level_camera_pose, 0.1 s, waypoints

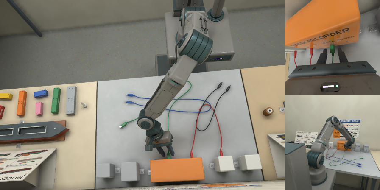R 1 1100 111, 37 75 -55, -91 41 -5, 35. Base. Camera 1155, -10 94 34, 99 10 0
R500775278537575445409541495035 B500500500

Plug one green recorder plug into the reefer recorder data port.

R501775277514582444401513494035
